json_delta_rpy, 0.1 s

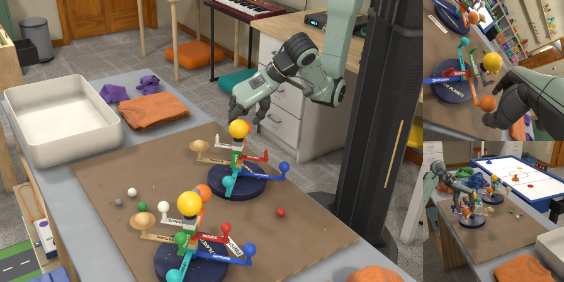R 426 197 916, 8 -33 -94, 97 23 0, 34, tips 19 19 148, 20 92 150, 8 52 88, -13 49 79. Base. Camera 691 1274 1543, -13 -84 -53, -99 16 0

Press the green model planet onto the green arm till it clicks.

{"arm": {"position": {"x": 3.2, "y": 1.5, "z": 10.3}}}
